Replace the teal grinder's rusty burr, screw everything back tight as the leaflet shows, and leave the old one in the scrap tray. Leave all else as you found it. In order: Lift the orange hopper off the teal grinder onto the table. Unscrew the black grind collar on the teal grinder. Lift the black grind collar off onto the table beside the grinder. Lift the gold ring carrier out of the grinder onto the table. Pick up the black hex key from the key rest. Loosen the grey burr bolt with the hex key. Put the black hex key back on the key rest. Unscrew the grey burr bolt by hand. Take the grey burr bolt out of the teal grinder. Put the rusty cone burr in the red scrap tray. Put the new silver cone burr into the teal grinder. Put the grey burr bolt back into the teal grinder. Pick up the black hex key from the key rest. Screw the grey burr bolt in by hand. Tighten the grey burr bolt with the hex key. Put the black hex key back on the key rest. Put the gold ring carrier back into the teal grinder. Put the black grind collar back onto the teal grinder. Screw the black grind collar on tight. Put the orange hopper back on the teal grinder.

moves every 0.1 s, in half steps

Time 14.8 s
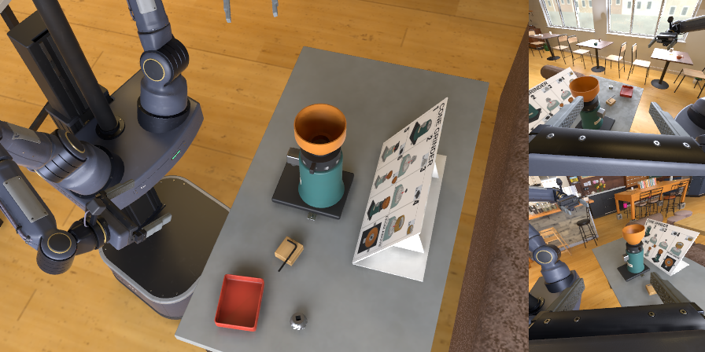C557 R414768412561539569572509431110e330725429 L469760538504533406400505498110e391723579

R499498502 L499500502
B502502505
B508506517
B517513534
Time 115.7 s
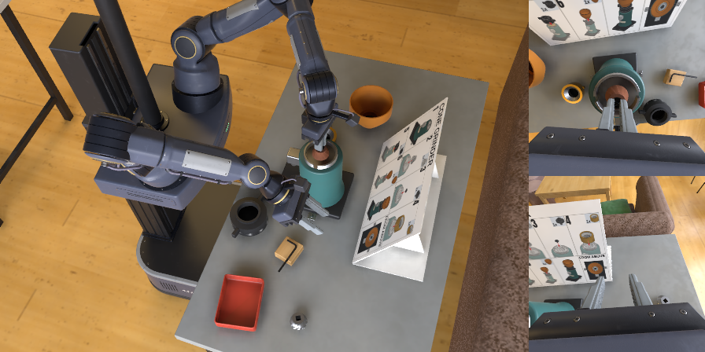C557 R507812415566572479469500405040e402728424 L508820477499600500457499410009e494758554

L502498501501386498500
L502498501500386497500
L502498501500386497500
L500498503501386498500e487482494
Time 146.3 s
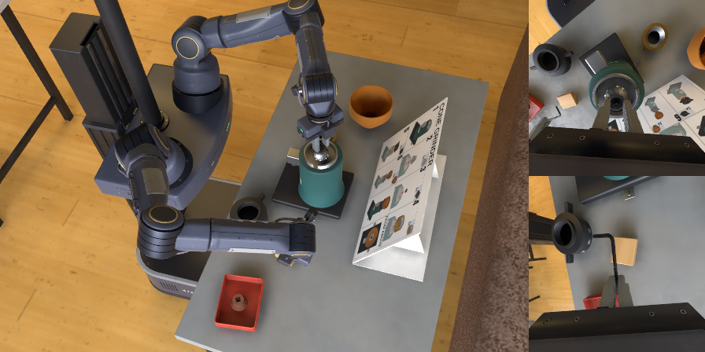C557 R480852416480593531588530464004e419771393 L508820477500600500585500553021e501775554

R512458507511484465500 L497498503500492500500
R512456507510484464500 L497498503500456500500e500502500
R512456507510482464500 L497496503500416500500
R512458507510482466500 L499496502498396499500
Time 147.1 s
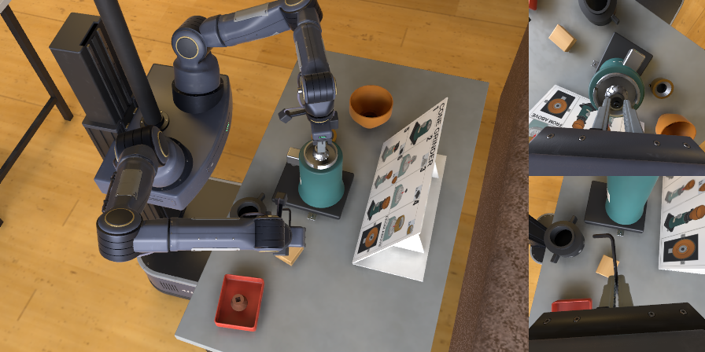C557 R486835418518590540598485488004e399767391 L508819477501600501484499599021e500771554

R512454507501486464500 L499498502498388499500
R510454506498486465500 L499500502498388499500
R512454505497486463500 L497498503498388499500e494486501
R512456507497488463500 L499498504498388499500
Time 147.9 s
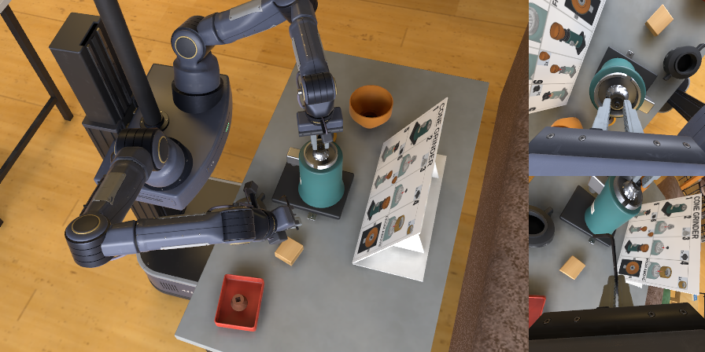C557 R491817419553574541579439509004e383770390 L508819477501600501401501483021e497762554

R510452506492490462500 L499498502498388499500e491486498
R510452506492490462500 L497500503498388499500
R510452506492488462500 L497498503498388499500
R509454508491488464500 L499496502498390499500
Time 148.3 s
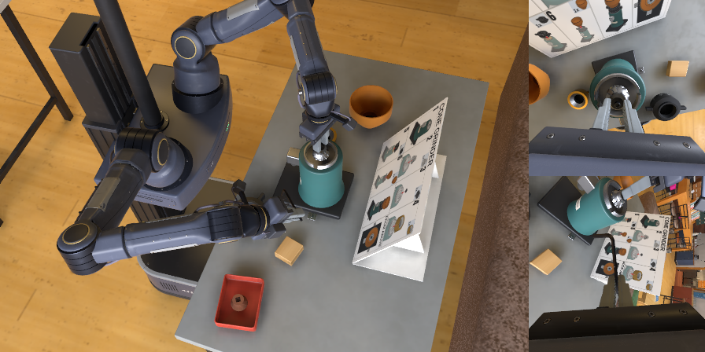C557 R494807420568560541559421518004e377777389 L508819477501600501443501418021e494759554

R508456506491490467500 L499498502500388500500
R506464505493492474500 L499498504500388500500
R503476505497496482500 L497500503498390499500
R502488504498498490500 L497500503498388499500
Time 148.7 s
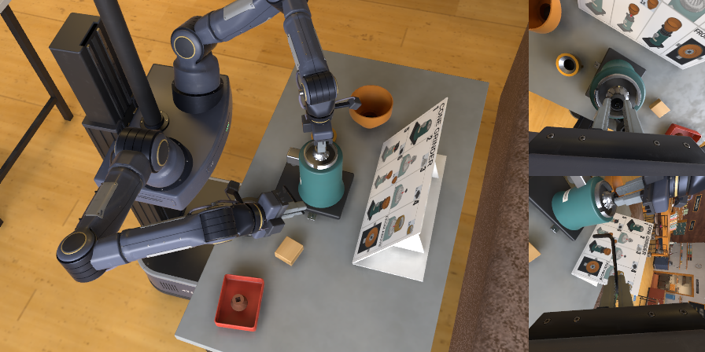C557 R495801421575551542545414524004e374784388 L508820477500600501508501400021e491754553

Re500496500 L497498503498388499500e488484495
L500498503498386499500
L500500503500390500500
R497498503 L499500502500390500500
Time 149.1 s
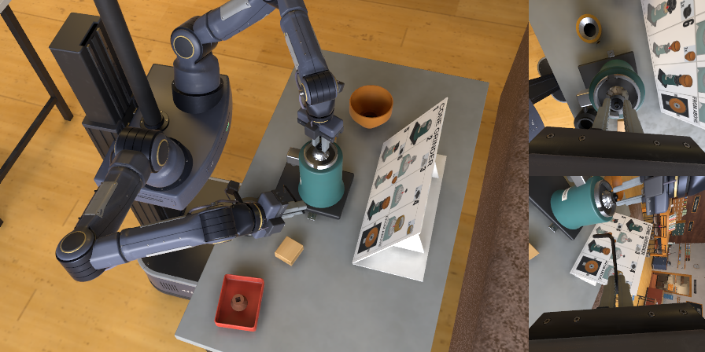C557 R495801421576550542543413525004e374784388 L508820477500600500577500436021e488750552

L499500502498396499500
L497498503498434499500
L497498503500474500500
hold
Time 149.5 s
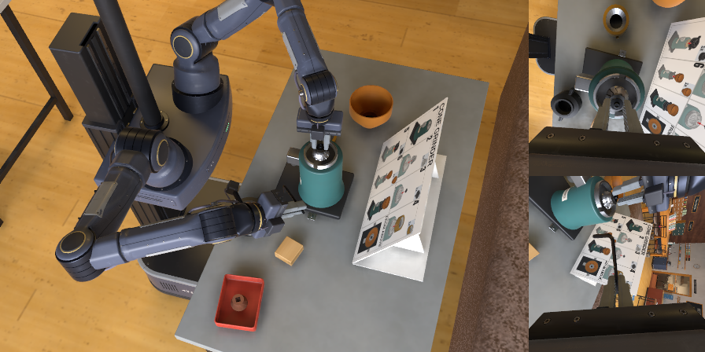C557 R495801421576550542544413524004e374784388 L508820477500600500598500480021e486747551

L499500502500500500480
hold
hold
hold
hold
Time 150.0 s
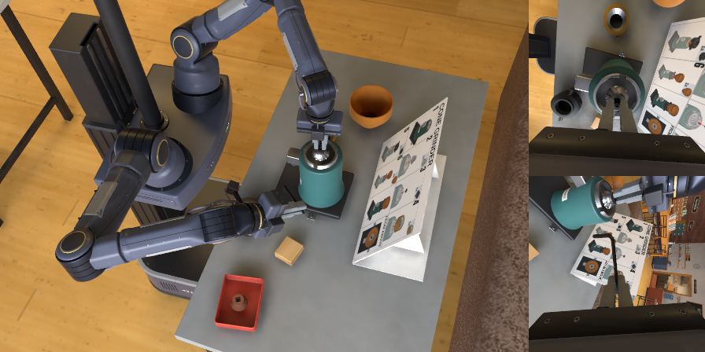C557 R495801421576550542544413524004e374784388 L508820476500600500598500480009e486747550

hold
L500498503500508500500
L499498504500546500500
L499498504500586500500
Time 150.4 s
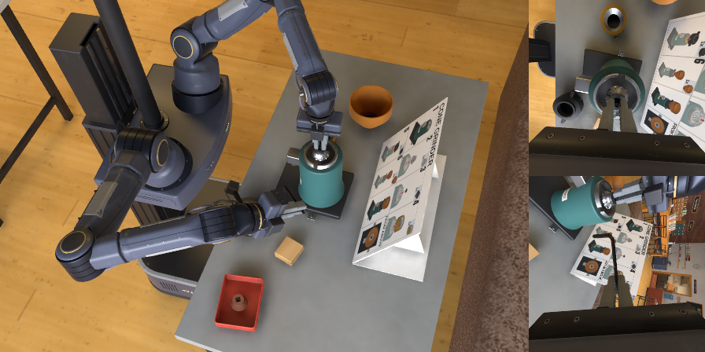C557 R495801421576550542544413524004e374784388 L508820476500600500595500469009e486748551

L499498504500610500500
L499498504500614500500
L499498504502616501500e523530506
L499498504502616501500
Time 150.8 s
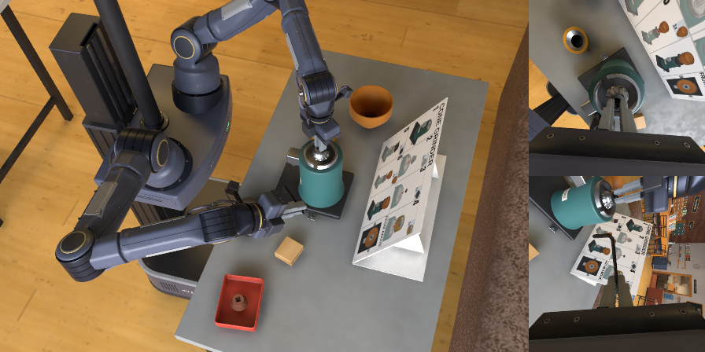C557 R495801421576550542544413524004e374783388 L508820476500600500545500411009e490752552

L499498504502616501500
L499498504500614500500
L499498504500614500500
L499498504502614501500
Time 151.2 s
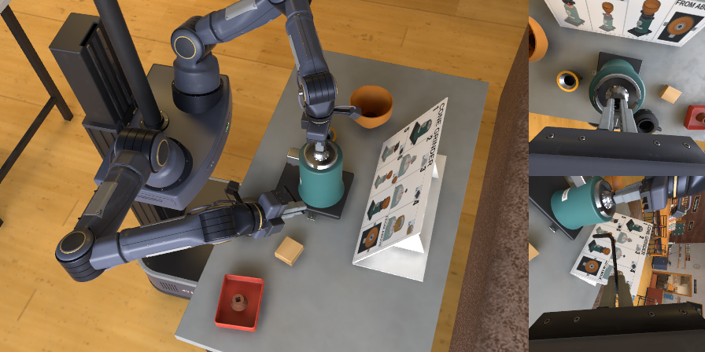C557 R495801421576550542544413524004e374783388 L508820476500600501465501406009e493757553

L499498504502616501500
L499498504500614500500
L499498504500614500500e514528502
L499498504502614501500
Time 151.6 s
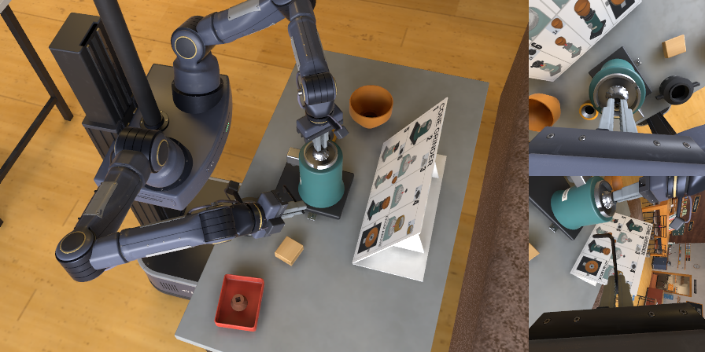C557 R495801421576550542544413524004e374783388 L508820476501600500408501460009e496761554

L499498504502618501500
L499498504500616500500
L499498504500614500500
L499498504502614501500
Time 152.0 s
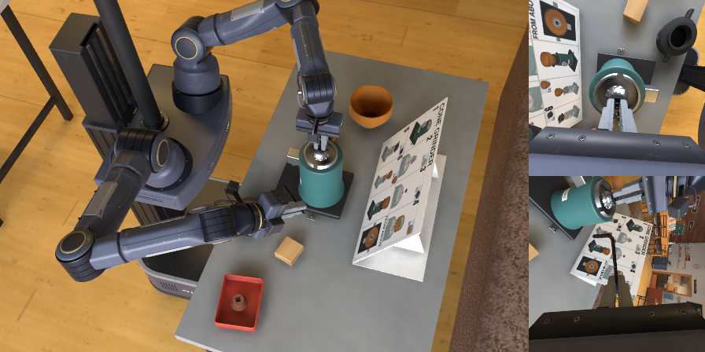C557 R495801421576550542544413524004e374784388 L508820476501600500408501540009e498766554

L499498504502616501500
L500498503500616500500e510524498
L500498503500614500500
L500498503500614500500
